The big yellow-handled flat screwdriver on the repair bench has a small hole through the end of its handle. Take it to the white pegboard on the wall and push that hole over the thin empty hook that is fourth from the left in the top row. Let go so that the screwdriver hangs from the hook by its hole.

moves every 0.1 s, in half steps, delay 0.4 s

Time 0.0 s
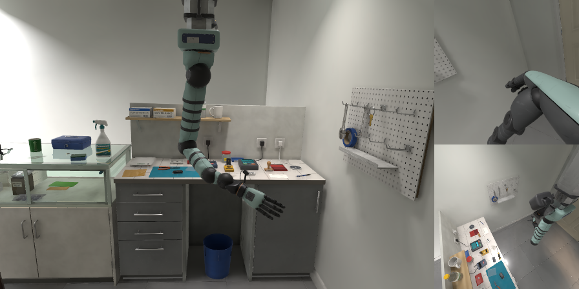C513 R567636537582553522534487407096t515488623i526605624m505606625r484606622l460602603e464590607

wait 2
Rr501490501l500498501
Rr504458494l505476507
Rr505437467l511447495
Rr503450447l512441467
Rr501480458l507463454
Rr500498478l501491467
Rr500500492l499502486
Rr500500496l500501494
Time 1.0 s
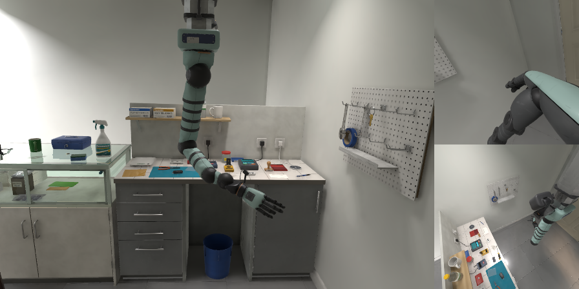C513 R567636537582553522534487407096t515488623i526605624m505606625r488561613l466573609e464590607

R500500513499496502500t500504501i500497501m500496500
R501500530497490503500t500507501i499493501m500493500
R501500557496482505500t500509501i499490501m500490500l500500499
R501500584494476506500t500510500i499490500m500490500
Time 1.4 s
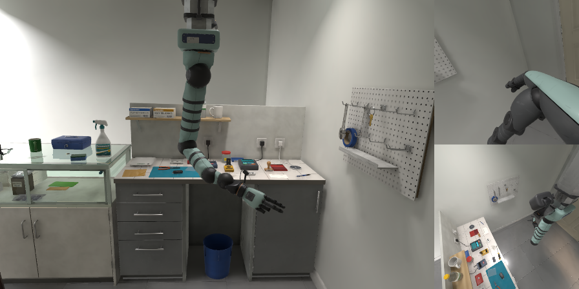C513 R567636537582553522534487407096t515488623i526605624m505606625r489540568l473538563e464590607

R499502600492470506500t500510500i499491500m500489500
R495502605492466506500t500511500i499490500m500489500
R495500605494464506500t500507500i499490500m500489500
R491500606494464506500t500506500i500497500m500495500
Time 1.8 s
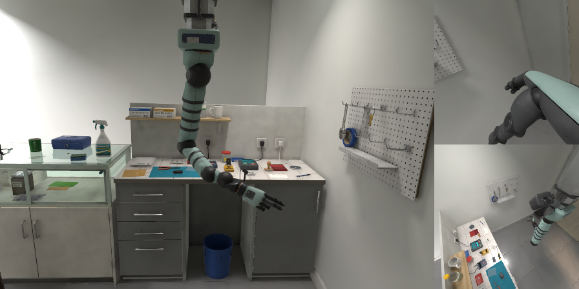C513 R567636543579555527541486410088t515495624i525598626m505599625r489540566l473538560e463590609

R490498601492462506500t500505500i500497500m500496500
R488500601492462506500t500505500r500500499
R485500596493462504500t500513499i499493499m500494499r500500497l500500498
R482500593494462505500t500501500i500499500m500499500r500499500l500499500
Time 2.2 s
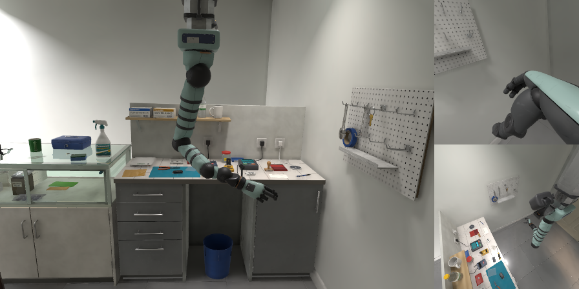C513 R566637567567561542562484423063t515507624i524585626m505585625r489540566l473538560e455587612

R483498591494462505500m500501500r500500501l500500501
R479498588493462502500i500502500l500500501
R476498587494462500500
R474498584496462501500t500499500
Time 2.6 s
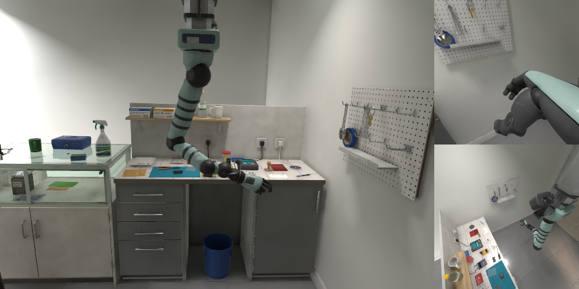C513 R563637590550567555582483445050t515515624i524581626m505580625r489540565l473538559e448585610

R473498582495462503500
R471498581495464503500
R469498580496464501500
R467500580496462501500
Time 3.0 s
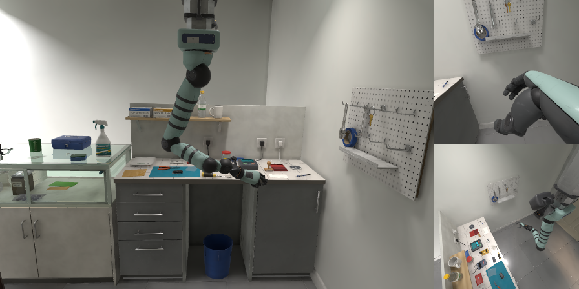C513 R557637610532571563594483472053t515513624i524581625m505581625r489540566l473537560e443585603

R468500578496462501500
R466500575496462499500
R464500577496462499500
R464502577496462501500
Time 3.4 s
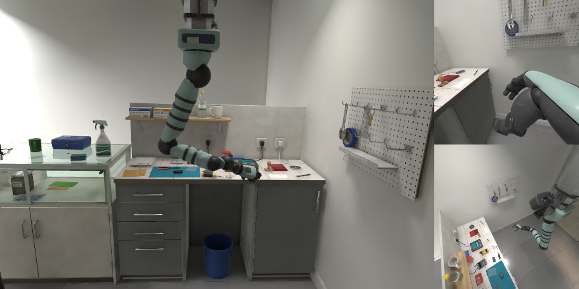C513 R550637628512574566599484500053t515513624i524581625m505581625r489540566l473537560e442586592

R461502578496462501500
R461500580496462499500
R459500579494462498500
R459502579494462498500
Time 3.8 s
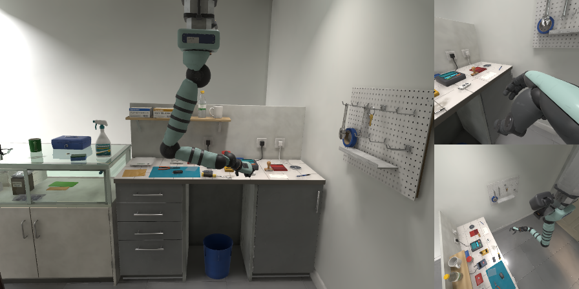C513 R541637645493576564594484529053t515513624i524581625m505581625r489540566l473537560e447589582

R458502583494462498500
R455502585494464498500
R453504586495464496500
R451506585493462496500
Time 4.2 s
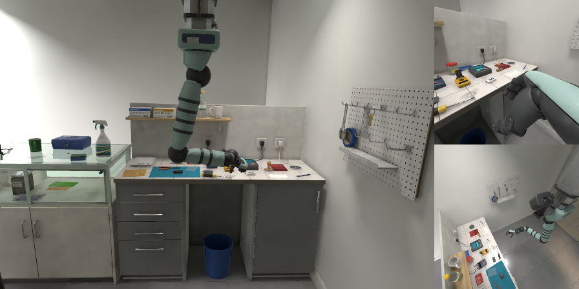C513 R532638663476579556582485556053t515513624i524581625m505581625r489540566l473537560e458592576

R448508589491462495500
R447512590491464495500
R446518588491464495500
R446520586489464495500
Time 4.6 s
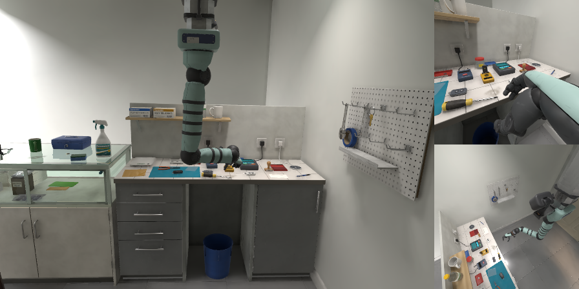C513 R521639681463582544562487577053t515513624i524581625m505581625r489540566l473537560e473594580

R446520582489466495500
R443520577489468495500
R451518558489474495500
R467510540493482496500
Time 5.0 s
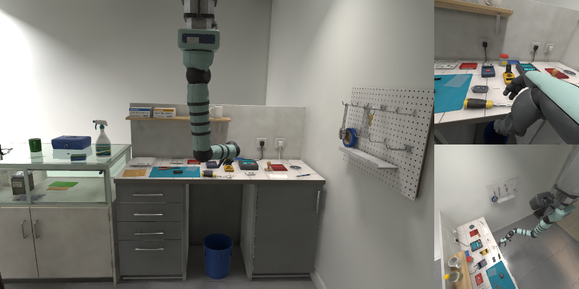C513 R509642700456586526537491592053t515513624i524581625m505581625r489540566l473537560e487594593

R481506519496490499500
hold
hold
hold
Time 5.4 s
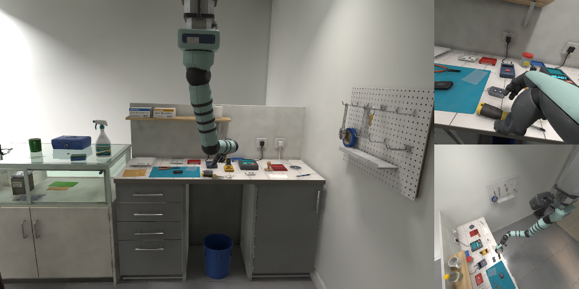C513 R497646716456589507514499599053t515513624i524581625m505581625r489540566l473537560e496589612

R499500502t500501500
R497510503t500503500i500497500m500497500
R494524505t500507500r500500499
R491538508t500501500i500499500m500499500r500499500
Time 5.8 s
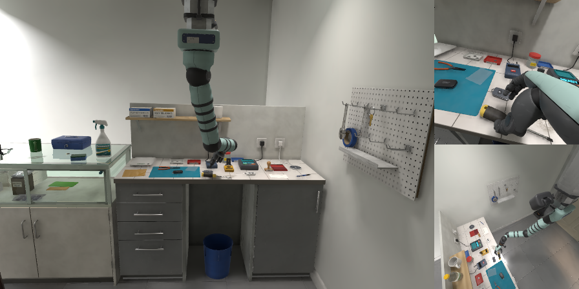C513 R495647718456590504509500600053t515513624i524581625m505581625r489540566l473537560e497587616

R489546509t500503500i500498500m500498500r500499500
R487548509t500499500i500499500m500499500r500500501
R490546505501502498500t500499500
R491542503
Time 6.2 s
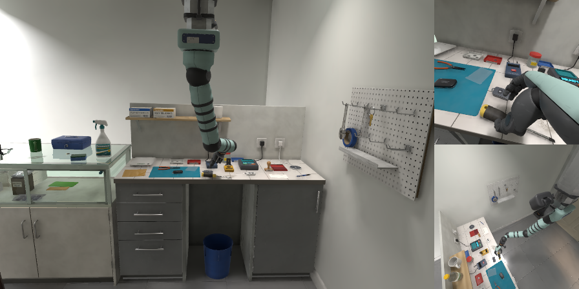C513 R494650718456590504509500600048t515516624i523579625m505579625r489540566l473537560e496587616

R491538501
R494530500
R494522500
R496512499
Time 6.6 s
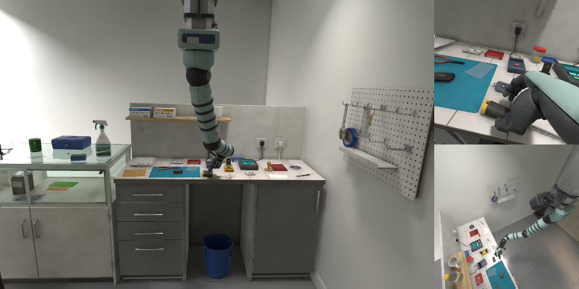C513 R491660720456590504510500600046t515517624i523578625m505578625r489540566l473537560e496586620

hold
hold
Rt500503500i500497500m500497500
Rt500505500i500495500m500495500
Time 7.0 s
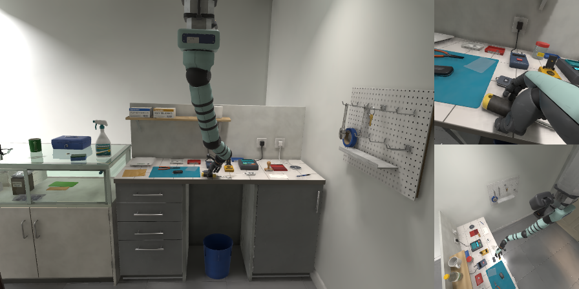C513 R490667720457590504510500600047t515516624i523578625m505578625r489540567l473537560e496585622

hold
Rt500504500i500495500m500495500
Rt500504500i500495500m500496500
Rt500504500i500495500m500495500
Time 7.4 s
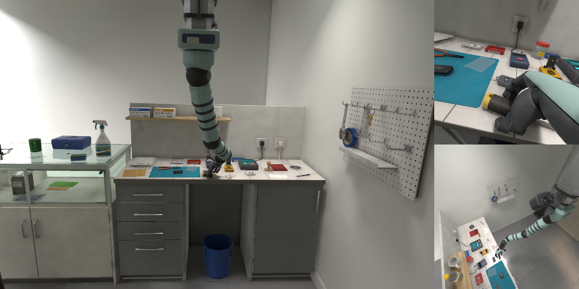C513 R490667720457590504510500599044t515517624i523576625m505576625r489540567l473537560e496585622

Rt500504500i500495500m500495500
Rt500499500i500499500m500496500
Rt500499500m500498500
R500502500t501512497i500494498m500496498r500500498l500500499
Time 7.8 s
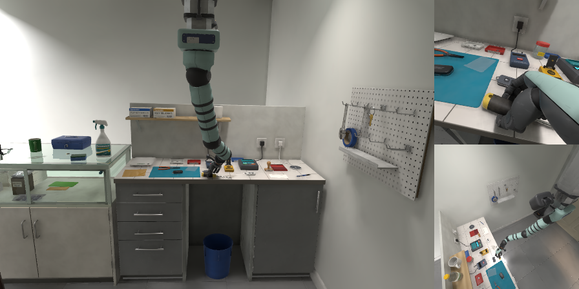C513 R490667720457590504510500599032t515522624i523570625m505570625r489540567l473537560e496585622

Rt502525493i499488497m500491496r500500497l500500497
Rt502528491i499487496m500489495r500500497
R500494500i499487496m500489496r500500497l500500497
R500484500i499486496r500500497l500500498
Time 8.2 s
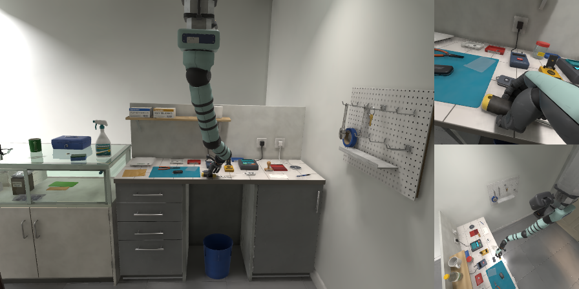C513 R490667720457590504510500599031t515522625i522568625m505567625r489540566l473537560e496585622

R500470500t504527491m500488496r500500497l500500498
R500458500t504528491i499486496r500500497l500500498
R505450497t504529490i499485496m500487495r500501497l500501498
R513442491t504530489m500486494r500501497l500501498
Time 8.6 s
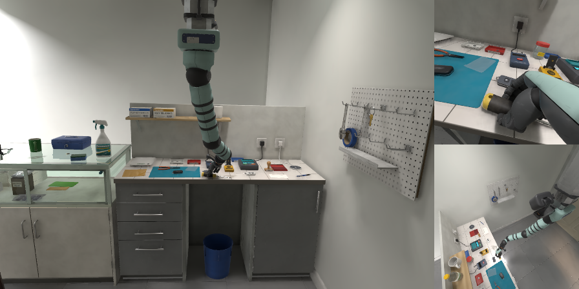C513 R490666720457590504510500599026t514525624i522567625m505566625r489540562l473537556e496585622

R519444487l500501498
R519452487i499484495r500501498
R514466490
R511476491t504529490r500501499l500501499
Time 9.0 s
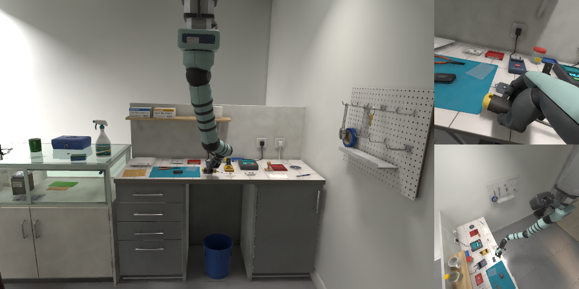C513 R491657720457590505510500599026t514525624i522567625m505567625r488541558l473538553e495587618

R506486495
R502494499
hold
hold
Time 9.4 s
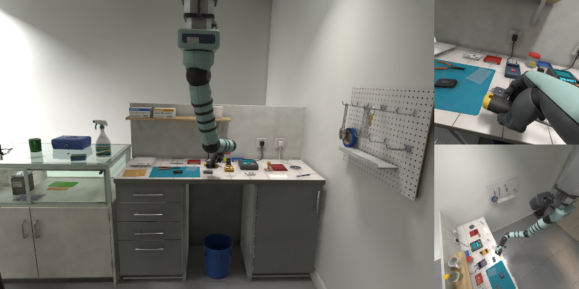C513 R494647717457590505510500599026t514526624i522567625m505567625r488542556l473539552e495588614

hold
B503500500
B514500500
B528500500
B541501500
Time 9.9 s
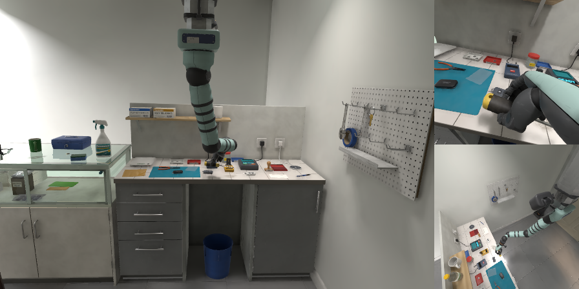C513 R495646717457590504510500599026t514526624i522567625m505566625r488542556l472540551e496588614

B551501500
B557500500
B559500499
B556501499
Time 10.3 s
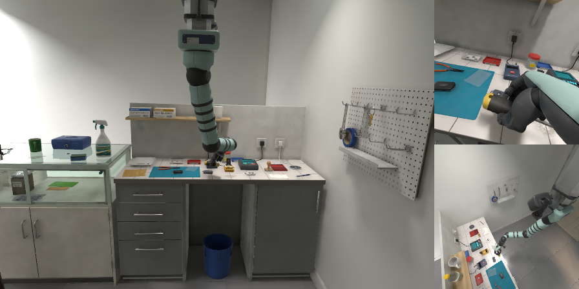C513 R494646722457590504510500599026t514526624i522567625m505566625r488542556l472540551e495588620

B550501500
Rt505530489r500501500l500501500 B540500500
B527500500
B513500500
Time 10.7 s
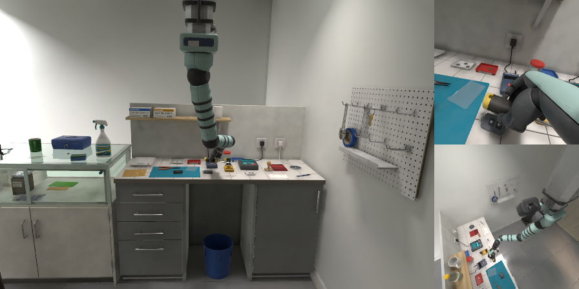C513 R493646747457590505510500599026t514526624i522567625m505566625r488542556l472540551e494588644

hold
hold
hold
hold
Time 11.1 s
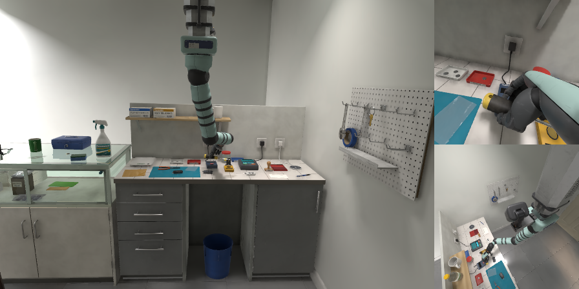C513 R492646765457590505510500599026t515526624i522567625m505566625r488543556l472540551e493588662

hold
R514496494502506499500
R530492484503512497500
R549488471506518495500
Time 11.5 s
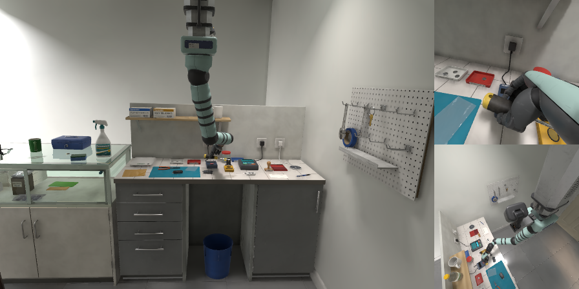C513 R492646765457590504510500599026t515526624i522567625m505566625r488543556l472540551e493588663

R564480463509524492500
R579472447509532490500
R586464437509536490500
R589458429509538490500
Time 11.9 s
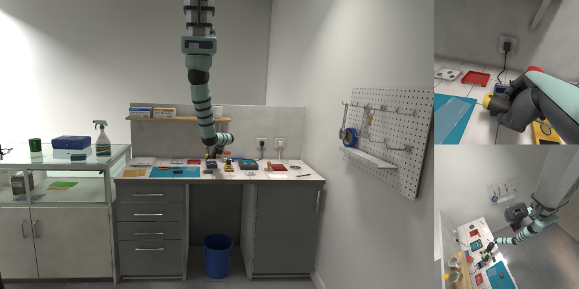C513 R496645763458591509516498599026t515526624i522567625m505566625r488543556l472540551e492589660

R589454429509540490500
R585452426509542490500
R584450423510540488500
R584450423507540490500
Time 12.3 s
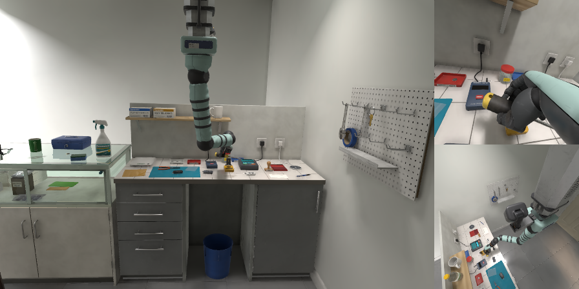C513 R514638752469592525540489591026t515526624i522567625m505566625r488543556l472540551e486593646

R584450425507540490500
R584450425507540490500
R582450423507540492500
R582450423507540492500
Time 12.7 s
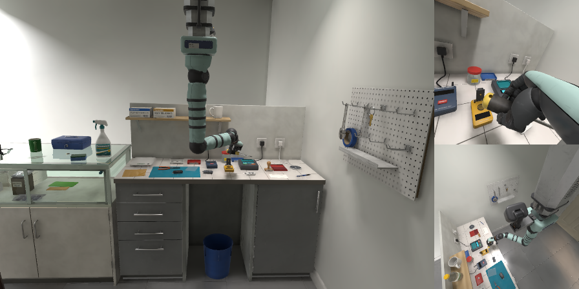C513 R534627735485591538564479574026t515525624i522567625m505566625r488543556l472540551e476594633

R582450425507538490500
R580448424507538490500
R580446422507538490500
R578448422509536490500
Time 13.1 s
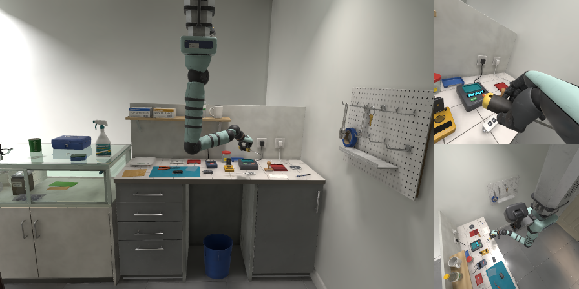C513 R553616719504589545582471550026t515525624i522567625m505566625r488543556l472540551e469594628

R578446422509536490500
R577444421509536490500
R575444420509536490500
R575444420509536492500
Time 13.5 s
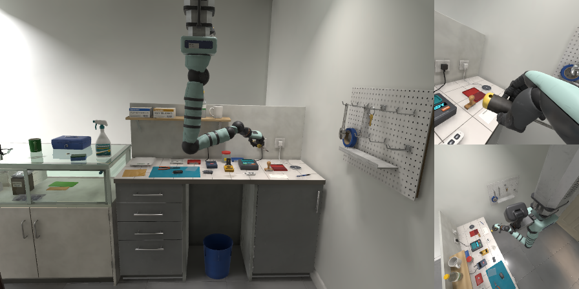C513 R571604701523585547590463523026t516525624i522567625m505566625r488543556l472540551e467594628

R573444418509534492500
R573444418509534492500
R571446417509534492500
R571444417511534493500
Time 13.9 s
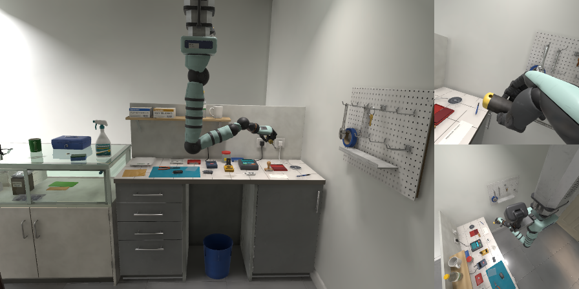C513 R588592684541579545590456495026t516525624i522567625m505566625r488543556l472540551e470594630

R570446415510534495500t503529490
R568444414510532495500
R568442414512530495500
R566444414512530495500
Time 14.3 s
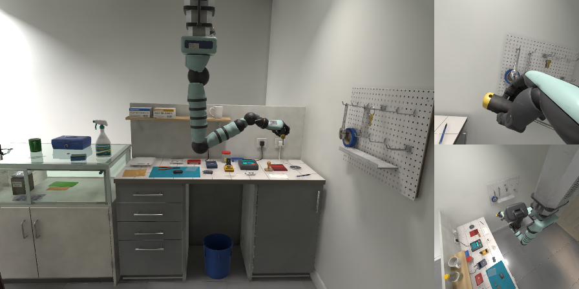C513 R604579665556574538583453470026t516525624i522567625m505566625r488543556l472540551e480594634

R566442414514530496500
R564442413514530496500
R562440412514530496500
R560440412514530496500
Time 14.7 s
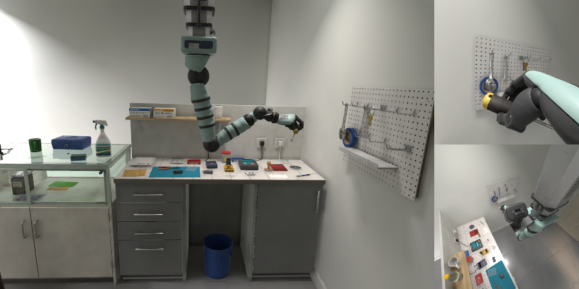C513 R619567646567568531571454447026t515525624i522567625m505566625r488543556l472540551e495592637

R562438412514528496500
R562438412515528498500
R560438412515528498500
R560438412515528498500
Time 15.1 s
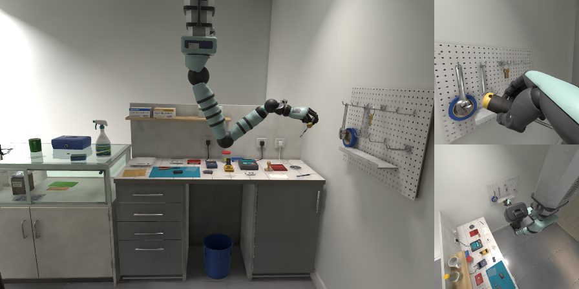C513 R633554626575563522556459428026t515525624i522567625m505566625r488543556l472540551e515586638

R561442410515528500500
R565444409515528500500
R567448410514530502500
R566458416513530506500
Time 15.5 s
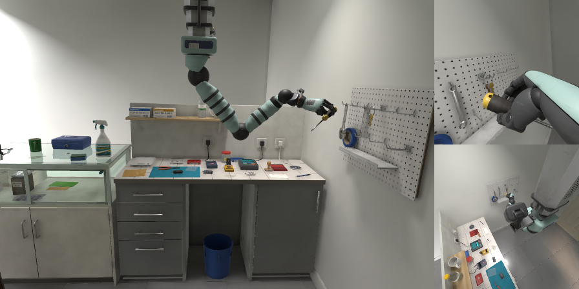C513 R646540606580559514538468413026t515525624i522567625m505566625r488543556l472540551e535574636

R564464419512528508500
R556474425510526507500
R549482436508522509500
R533492454506518508500
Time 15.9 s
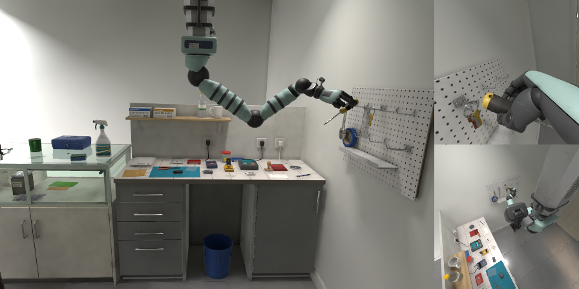C513 R661528585581559503519479404026t515525624i522567625m505566625r488543556l472540551e553554630

R520494469505512506500
R511500485503506503500
hold
hold
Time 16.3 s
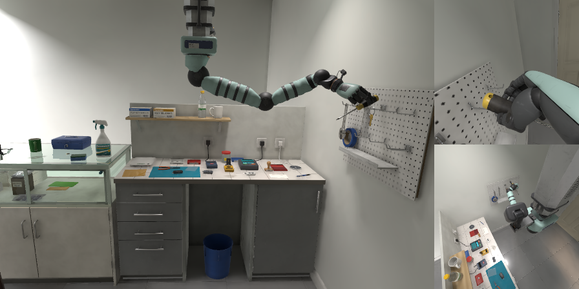C513 R672524569577564493502487401026t515525624i522567625m505566625r488543556l472540551e565531624

hold
R502506501499502502500
R501514502
R501520504499500502500
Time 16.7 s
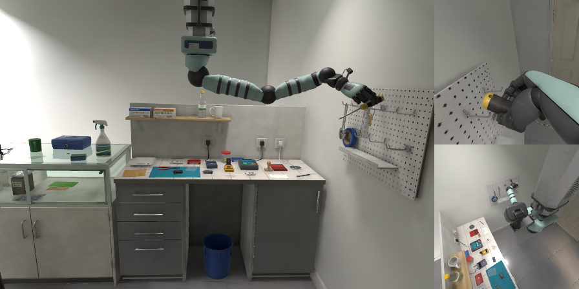C513 R674524566575565491498489401026t515525624i522567625m505566625r488543556l472540551e568522623

R501524502499500502500
R506518502
R506514502
R506512502
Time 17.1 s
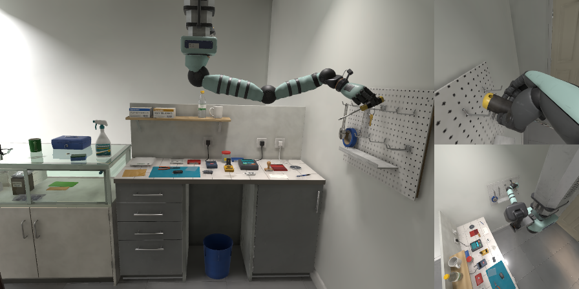C513 R674525566575566490497489401026t515525624i522567625m505566625r488543556l472540551e568521623

R506514500
R506512500
R504512499
R504510501501500498500
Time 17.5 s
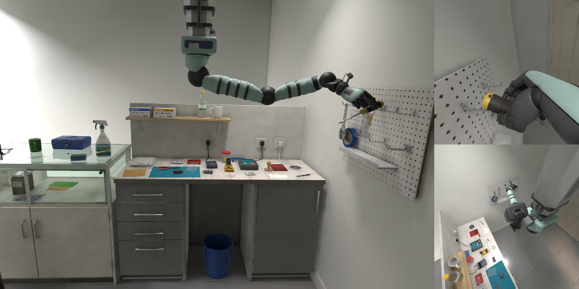C513 R675529567574566490497489401026t515525624i522567625m505566625r488543556l472540551e567523623

R504510501502500494500
R504508501500500494500
R502508499500500494500t502529490
R504508499500500494500
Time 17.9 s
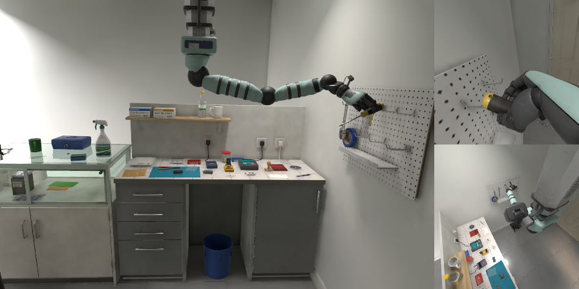C513 R676532567575566490497489401026t515525624i522567625m505566625r488543556l472540551e567523623

R502510499500500494500
R502506501500500492500
R502506501500500492500
R502506501500500492500
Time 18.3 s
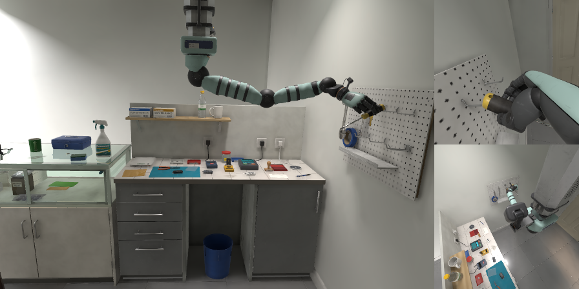C513 R677534567578562490497489401026t515525624i522567625m505566625r488543556l472540551e566526623

R502506501501500490500
R502506499500500492500
R502506499500500494500
R502506501502500494500
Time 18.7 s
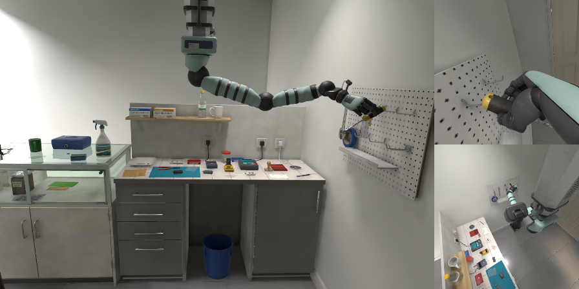C513 R678536567581558491496489401026t514525624i522567625m505566625r488543556l472540551e565530623

R502504501501500496500
hold
Rt504530489
hold
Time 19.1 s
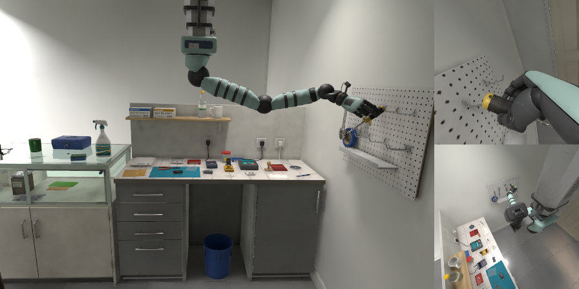C513 R678537567585553491495490401026t514525624i522567625m505566625r488543556l472540551e564534623

R500502500500500500500
Rt503523493i499488497m500490496
Rt501508498i500496499m500496499
Rt499500500i500501500m500501500
Rt500499500
Ri500501500m500501500
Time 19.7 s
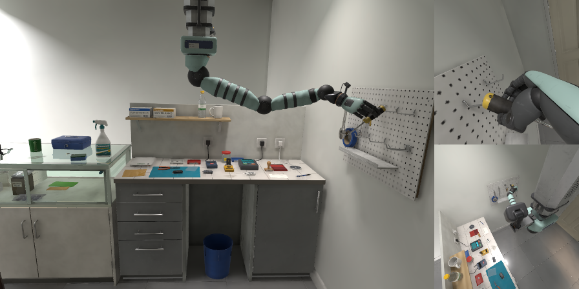C513 R679537567585551491495491401026t514525624i522567625m505566625r488543556l472540551e563535623

Rt500500499
Rt500498500i500503500m500503500
Rt500494500i501507500m500507500r500499503l500499502
Rt500492500i501508500m500509500r500499505l501498505
Rt500495500m500506500r500499505l501498506
Rr500499505l500499505
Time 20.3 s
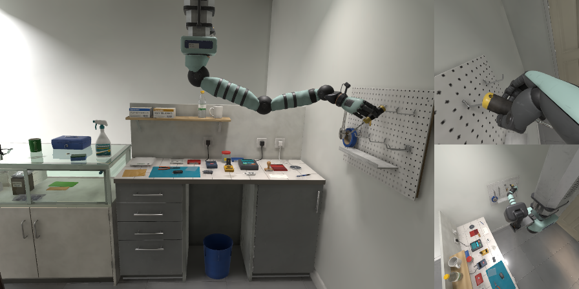C513 R679537567585551491495491401031t515523624i522569625m505568625r488543556l472540551e563535623

Rr500499504l500499503
R498498499t500499500i500501500m500501500r500499504
R491494501t500496500i500505500m500505500l500500501
R482490503t500494500i501507500m500507500l500500501
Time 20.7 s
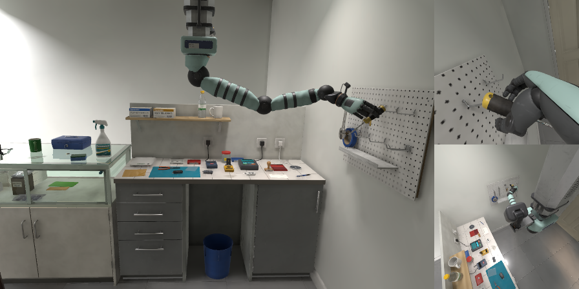C513 R679537567585551491495491401046t515516624i523577625m505577625r488542561l473538557e563535623

R470484503
R460480502
R445482502
R435486501
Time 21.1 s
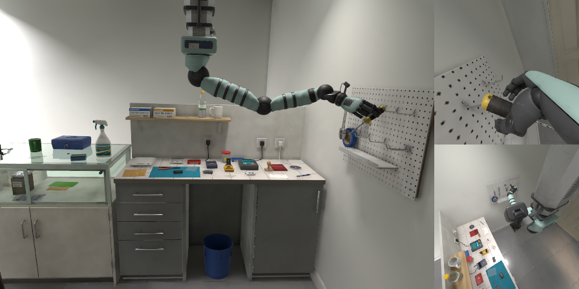C513 R677536567585551491495491401052t514514624i524580625m505580625r489541566l473538559e563536623

R431492500
R435492499
R444494498
R455494497
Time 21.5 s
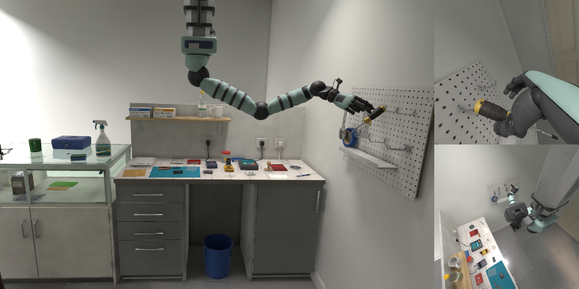C513 R667532567585551491495491401059t514510624i524584625m505584625r489541566l473538559e560543624

R467496498
R479498500
hold
R498500499
